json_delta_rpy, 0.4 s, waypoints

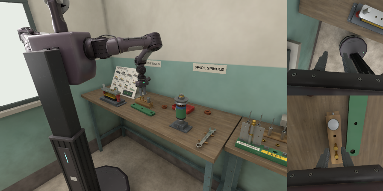R 437 -324 106, -1 1 -100, -87 50 1, 30. L 442 271 315, 0 0 -100, -27 -96 0, 38. Base. Camera -684 -657 561, 89 26 -37, 25 -97 -8

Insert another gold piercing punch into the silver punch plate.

{"right": {"position": {"x": -0.8, "y": 2.3, "z": -26.3}, "rotation": {"roll": -0.2, "pitch": -0.5, "yaw": 0.0}}, "left": {"position": {"x": -0.7, "y": -0.4, "z": 0.5}, "rotation": {"roll": 0.0, "pitch": -0.1, "yaw": 0.0}}, "base": {"forward": -0.1, "left": 0.0, "turn_left": 0.0}}
